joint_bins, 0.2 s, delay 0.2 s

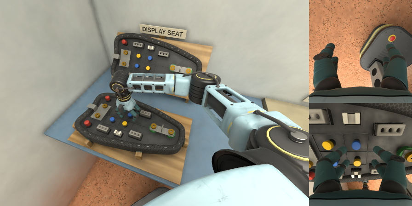R joints 69 27 -81 83 -109 87 14, 509 -100 912, 0 0 -100, -75 -66 0, 59, tips 19 -38 132, 19 37 132, -19 36 131, -19 -36 132. L joints -21 28 -41 52 -163 18 -30, 64 319 485, 0 0 -100, 48 -88 0, 112, tips 19 66 131, 19 -66 131, -19 -66 131, -19 66 131. Torso joints 755. Base. Head -29 50. Camera 120 -36 1450, 56 -31 -77, -48 -88 0

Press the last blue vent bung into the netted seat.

126 165 134 166 136 132 131 198 128 128 128 128 128 128 128 128 128 128 128 128 128 128 128 128 129 128 128 255 128 128 128 128 128 128 128 128 128 128 128 128 128 128 128 128 128 128
